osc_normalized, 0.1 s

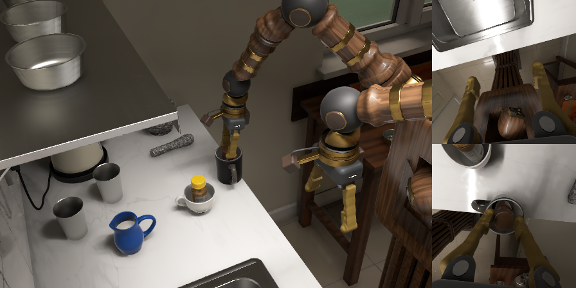R 360 -515 113, 13 -2 -99, -14 -99 0, 38. L 360 -55 308, 0 1 -100, 0 -100 -1, 100. Camera 763 413 924, -29 -73 -62, -91 40 -5

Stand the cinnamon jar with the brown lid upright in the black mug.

[0.000, 0.000, -0.002, -0.005, -0.001, 0.000, 0.05, 0.000, 0.000, 0.000, 0.000, 0.000, 0.000, -1.00]
